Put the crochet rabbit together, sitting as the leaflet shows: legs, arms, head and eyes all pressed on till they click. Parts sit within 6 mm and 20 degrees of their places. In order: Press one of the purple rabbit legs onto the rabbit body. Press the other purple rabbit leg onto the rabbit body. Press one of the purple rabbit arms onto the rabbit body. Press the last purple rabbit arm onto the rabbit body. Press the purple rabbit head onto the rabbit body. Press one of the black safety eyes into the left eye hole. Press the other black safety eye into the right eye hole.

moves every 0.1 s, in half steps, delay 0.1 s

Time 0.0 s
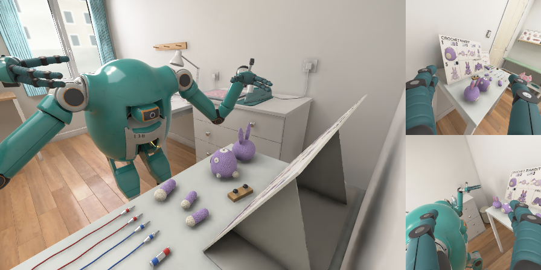C524 R403508389591506541537531412126t500425646i512574647m488574647e341579367 L548534449494506400402480505126t500575645i512426647m488426647e518595527

hold
B503503499
B511509495
B522517490
B530524487
B533527485
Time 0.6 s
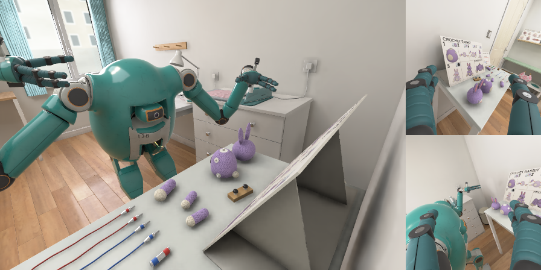C524 R413508387592506538534531411126t500425646i512574647m488574647e349579367 L560534442491506401402480508126t500575645i512426647m488426647e530595523

B530526486
B524520489
B515512494
hold
hold
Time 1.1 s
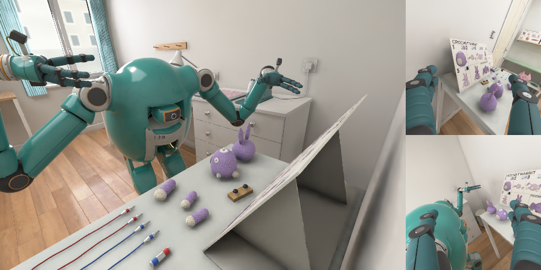C524 R423508385593506535532531410126t500425646i512574647m488574647e359579366 L572534436487506401403480511126t500575645i512426647m488426647e546595516

hold
hold
hold
hold
hold
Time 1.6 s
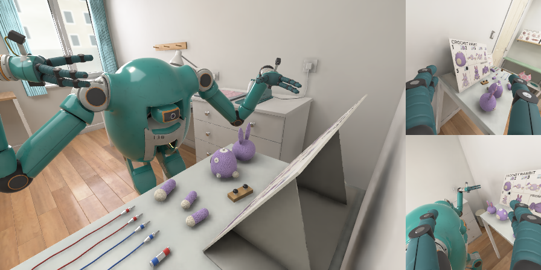C524 R422508385593506535532531410126t500425646i512574647m488574647e359579366 L570534437488506401403480511126t500575645i512426647m488426647e545595517

R507510497496496501500t500502500i500498500m500498500 L493504493505502497500t500497500i500503500m500503500
R515520492493492505500t500511500i500489500m500489500 L484510485509506493500t500495500i500505500m500505500
R524532488489488508500t500512500i500488500m500488500 L474516474516510490500t500495500i500505500m500505500
R529542484484486512500t500510499i500489499m500489499 L465520466522514487500t500496500i500505500m500505500
R533550483480482513500t500508499i500490499m500490499 L461522464525516484500t500499500i500501500m500501500
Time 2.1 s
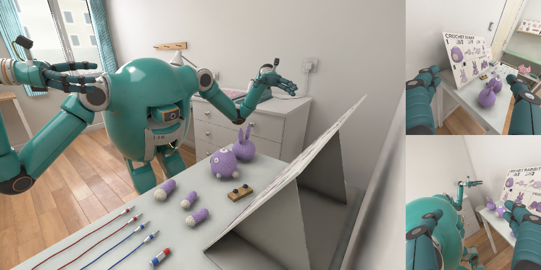C524 R426515383589515542538525411107t500437646i512561647m488561647e362580365 L565538431482519403402486516120t500569646i512432647m488432647e549591517

R537554481478480513500t500506500i500489500m500489500 L457522461525516482500t500493502i500505501m500505501
R540556480478480515500t500506500i500488500m500488500 L456524459527516484500t500499500i500501500m500501500
R539556482479482515500t500506500i500487500m500487500 L458524459527516484500t500495501i500505501m500505501
R539554482479482515500t500507500i500488500m500488500 L458524459525516484500t500487502i500511502m500511502
R539554482478482513500t500508500i500488500m500488500e517490484 L456524459525516484500t500499500i500501500m500501500
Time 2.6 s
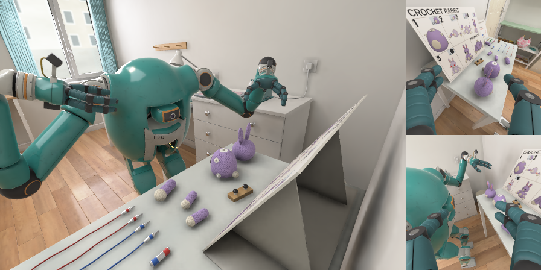C524 R437530378577535553552513416081t500447646i512544646m488544646e370580360 L553545420473545415404496528107t500562647i512438648m488438648e561579514

R539552482478482513500t500509500i500489500m500489500e496478485 L456522459525516484500t500505499i500496499m500496499e543448460
R537554481478480515500t500509500i500495500m500495500e490472484 L456522459525516482500e542446452
R537554481478480515500t500509500i500496500m500496500e489464482 L458524459527516484500e537444445
R539554482478482513500t500509500e493462481 L456524459527516484500t500501499
R539554482480482513500t500502500i500497500m500497500e495458479 L456524459525516484500
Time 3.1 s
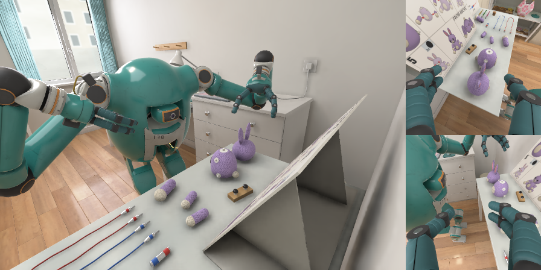C524 R448546373560556557567504426058t500460646i512534647m488534647e369572356 L540552409471569434409503542115t500567646i512435647m488435647e572564500

R537554481480482513500t500509499i500491499m500491499e506464477 L455524461525516484500
R539554482478482513500t500502500i500499500m500499500e518466472 L456524459525516482500
R539554482478482513500t500511498i500494499m500494499e518460472 L456524459525516484500
R539554482478482513500t500501500i500504500m500504500e530468474 L456524459525516484500
R539554482478482513500e546482477 L454524459527516484500e487464403
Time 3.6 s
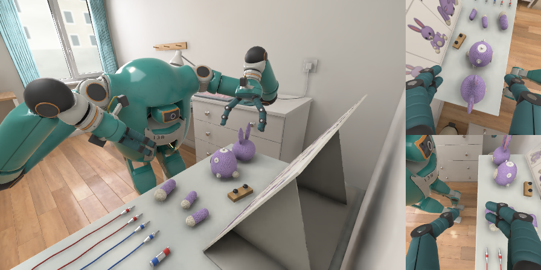C524 R458562368541574553579500439044t500469645i512529646m488529646e374562348 L528559398476587457417504556115t500567646i512434647m488434647e574554474

R541554482478482513500e546476475 L454526457527518484500e486448409
R539552482478482513500e544476476 L456524457525516484500e484440419
R533548485480484511500e547488483 L459522463523514483500e477446424
R530540488484486510500e541488486 L462520468521514485500e474456433
R522530491487488508500e528484490 L471516475514510490500e477468450
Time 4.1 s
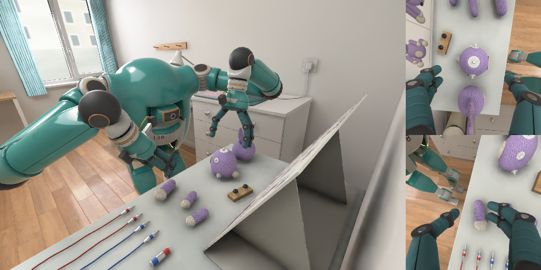C524 R468576364523587544588500453050t500466645i512533646m488533646e387558343 L517566387486597483427501568115t500567646i512434647m488434647e568539451

R515520494491492505500e517486493 L482510483509506493500e482480469
R509510497 L491506493e492490485
R502502498498500500500
hold
hold
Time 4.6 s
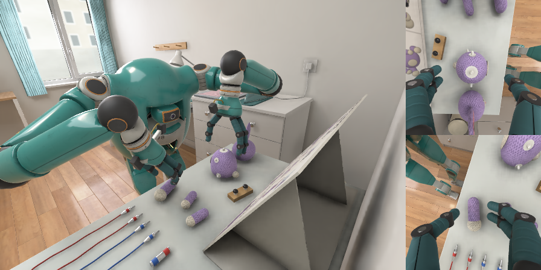C524 R470578363520589541590500456050t500466645i512533646m488533646e390556342 L515568385488599487429501570115t500567646i512434647m488434647e566537447

hold
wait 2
R500508502t500504500i500496500m500496500 L500506498t500494500i500504500m500504500
R501514504 L500514498
R501520504t500504500i500496500m500496500 L498524498
R501524504t500504500i500496500m500496500 L498530498i500504500m500504500
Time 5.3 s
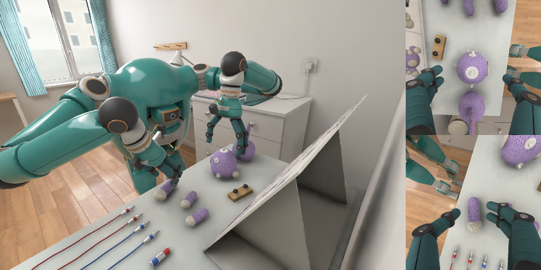C524 R470581363520589541590500456044t500469645i512530646m488530646e389558342 L515570385488598487429501570107t500562646i512438647m488438647e566538447

R503528505t500504500i500496500m500496500 L500532498t500499500
R503528505t500504500i500496500m500496500 L500532498t500499500i500504500m500504500
R501524504t500504500i500496500m500496500 L498534500t500498500i500504500m500504500
R501520504t500504500i500496500m500496500 L498532498500498502500t500497500i500504500m500504500
R501516504t500504500i500496500m500496500 L498526498t500497500i500504500m500504500
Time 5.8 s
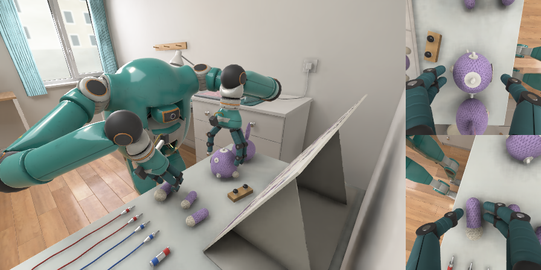C524 R471588364520589541590500456033t500475645i512525646m488525646e389561344 L515579384488598487429501570099t500559646i512443647m488443647e566543448

R502510502t500504500i500496500m500496500 L500522500t500497500i500504500m500504500
Rt500504500i500496500m500496500 L500516500t500497500i500504500m500504500
Rt500499500i500496500m500501500 L500510500t500497500i500504500m500504500
Ri500496500 Lt500497500i500504500m500504500
Ri500496500m500501500 Lt500497500i500504500m500504500
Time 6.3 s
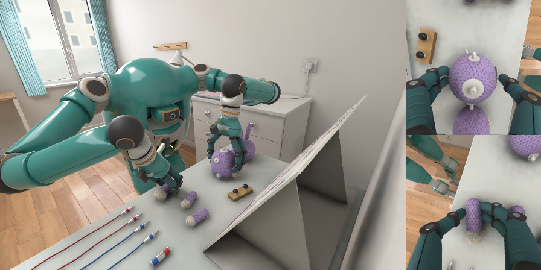C524 R471589365520589541590500456027t500477645i512519646m488523646e389562344 L514583384488598487428500570088t500555646i512449647m488449647e566545449

Rt500506498i500498499m500496499 Lt500496500i500504500m500504500
Rt500514496i500493498m500490498 Lt500496500i500504500m500504500
Rt500513497m500491498 Lt500496500i500504500m500504500
R500498500t500513496i500490497m500490497 Lt500497500i500504500m500504500
R500484500t500514495i500488496m500487496 Lt500501500i500505500m500499500
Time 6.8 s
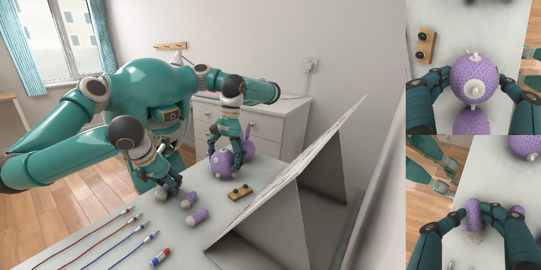C524 R471589365520589541590500456023t500480645i512518646m488522646e389562344 L514583384488598487428500570080t500550646i512454647m488452647e566545449

R500468500502502500500t500515494i500487495 Lt500501500i500500499m500500499
R505452497506508501500t500516494i500486495m500485495 Lt500490500i500506500m500507500
R511444492510518503500i500487495 Lt500478498i500513499m500515499
R518452489516526504500 L500492500t500471496i500520498m500521498
R520464487518528503500 L500480498
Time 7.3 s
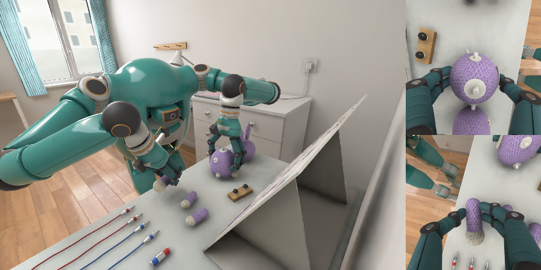C524 R473578364523587544585504448023t500480645i512518646m488521646e391557342 L514583384488598487428500570076t500548646i512455647m488454646e566545449

R518472489520530503500 L500462498498500500500t500472496i500523497m500523497
R518474489519530505500 L502452498496500499500
R520474487517530505500 L503454494488498502500
R520474489518530503500 L502462488479498505500
R520476489518530503500 L504474486475498506500
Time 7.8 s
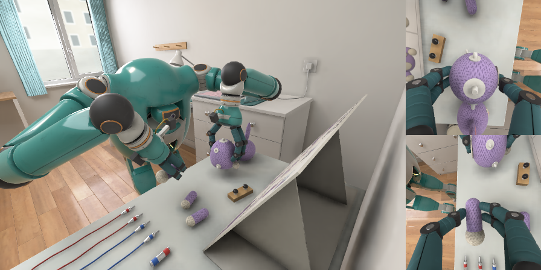C524 R478570360533579551567518428023t500480645i512518646m488521646e392556341 L515573383487597480428504569075t500547645i512456647m488454646e567541450

R518476489517532505500 L502482486474498508500
R520474489517532505500 L502488486474498508500
R520474487518530503500 L504488486475498506500
R518474489520530503500 L504488486475498506500
R518474489520530503500 L502490486474498508500
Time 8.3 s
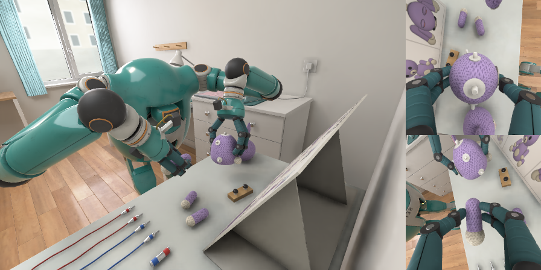C524 R484563357546572553543534416023t500480645i512518646m488521646e392555341 L516568378482588457426516565075t500547645i512456647m488454646e571544458

R520474489518530503500 L502490486474496508500
R520474489517530505500 L504490486475496506500
R518474489517530505500 L502488486473498506500
R518474489518530503500 L502490486475498506500
R520474489518530503500 L502490486475498506500
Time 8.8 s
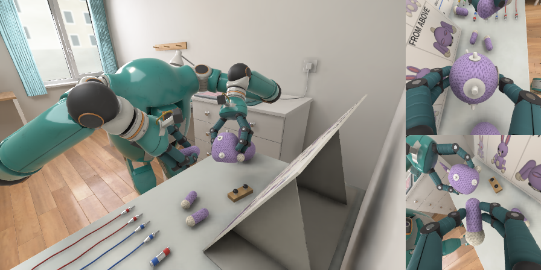C524 R490555354558564550517551416023t500480645i512518646m488521646e392553341 L516564374478574436423527558075t500547645i512456647m488454646e573550466

R520474489520532503500 L502490486477498507500
R520476491519532505500 L504492488479498507500
R519480493517530505500 L502494490483498505500
R522490501514526502500 L501494494487498504500
R523504512512520502500 L501496496491498503500
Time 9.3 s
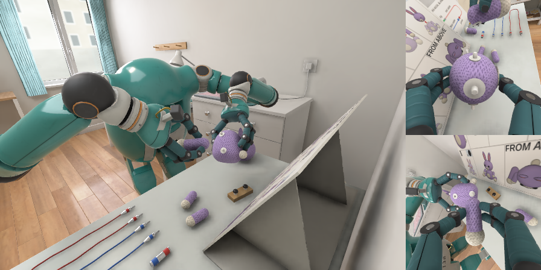C524 R496549351569558543491565425023t500480645i512518646m488521646e391551340 L517562370475559423421533551075t500547645i512456647m488454646e572556472

R520516517508512501500 L500498498496500501500
R513520518
R506512511
R501504504
hold
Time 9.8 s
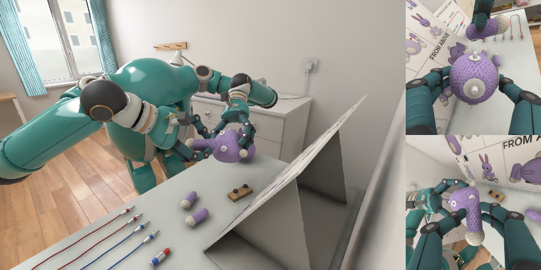C524 R499552355572557540485569429023t500480645i512518646m488521646e391553341 L517561370475557421420534550075t500547645i512456647m488454646e572557472

hold
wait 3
R514500498
R527500498
R526500500 L502500500
R518500501502502500500
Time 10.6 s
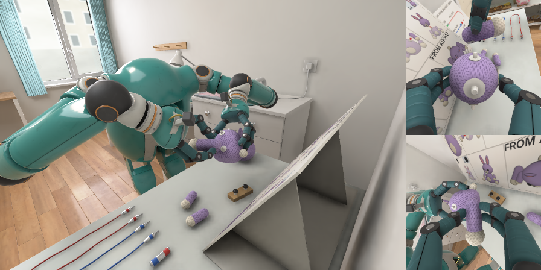C524 R503552355571557540485569429023t500480645i512518646m488521646e396553340 L517562370475557421420534550075t500547645i512456647m488454646e572557472

R510504502
R504504503
R501506504
R503506507
R503508509
